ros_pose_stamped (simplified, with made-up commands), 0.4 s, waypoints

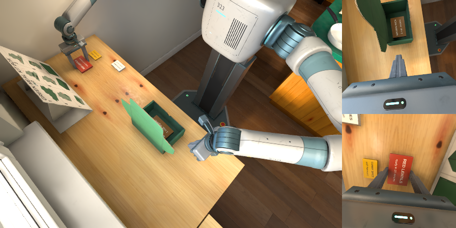R 540 -620 14, 0 0 -100, 100 -1 0, 74. L 532 201 201, -1 -34 -94, -100 3 0, 0. Base. Camera 832 271 983, -39 -26 -88, -68 73 9
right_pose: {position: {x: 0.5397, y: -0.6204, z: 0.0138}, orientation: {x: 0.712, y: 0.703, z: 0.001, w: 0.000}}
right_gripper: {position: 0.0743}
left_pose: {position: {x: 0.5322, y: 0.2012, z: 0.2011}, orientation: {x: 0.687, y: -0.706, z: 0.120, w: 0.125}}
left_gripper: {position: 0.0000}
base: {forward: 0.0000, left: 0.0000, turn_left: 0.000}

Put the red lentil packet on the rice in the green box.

right_pose: {position: {x: 0.5332, y: -0.6124, z: 0.0516}, orientation: {x: 0.711, y: 0.703, z: 0.000, w: 0.001}}
right_gripper: {position: 0.0676}
left_pose: {position: {x: 0.5321, y: 0.2012, z: 0.2011}, orientation: {x: 0.686, y: -0.706, z: 0.120, w: 0.125}}
base: {forward: -0.0001, left: 0.0000, turn_left: 0.000}
